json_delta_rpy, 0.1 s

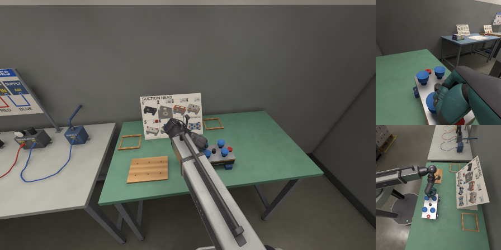R 625 14 989, 44 -41 -80, -68 -74 0, 0, tips 22 45 80, 18 50 119, 6 36 87, -9 32 78, -20 32 71. Base. Camera 39 164 1612, 77 -7 -63, -9 -100 0

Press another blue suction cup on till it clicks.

{"arm": {"position": {"x": -0.7, "y": -0.4, "z": -3.8}, "index": {"index_x": -0.5, "index_y": 1.5, "index_z": 0.9}}}
